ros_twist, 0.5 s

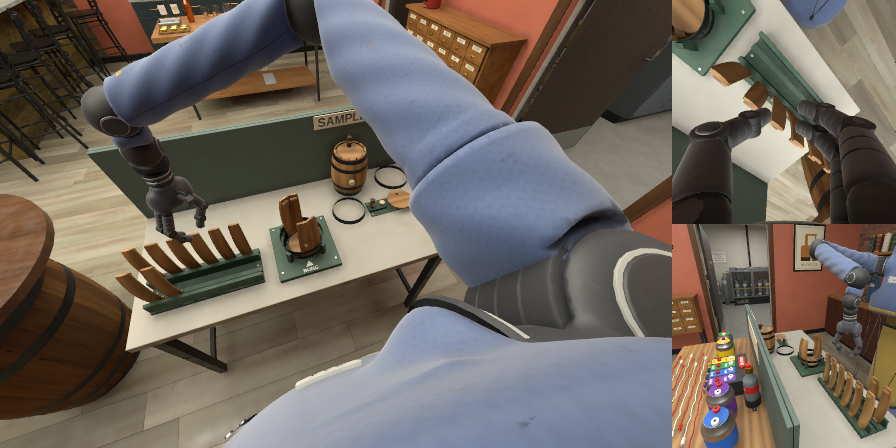R 729 111 296, -7 5 -100, -51 85 8, 32, tips 0 -28 176, 15 27 178, -15 27 178. Base. Camera 125 -41 890, 54 -31 -79, -50 -87 0

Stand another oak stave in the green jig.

twist: {linear: {x: -0.014, y: 0.230, z: -0.035}, angular: {x: 0.12, y: 0.12, z: 1.29}}
gripper: {position: 0.032}
thumb: {thumb_x: 0.000, thumb_y: 0.000, thumb_z: 0.000}
index: {index_x: 0.000, index_y: 0.000, index_z: 0.000}
middle: {middle_x: 0.000, middle_y: 0.000, middle_z: 0.000}
cmd_vel: {linear: {x: 0.000, y: 0.000}, angular: {z: 0.000}}
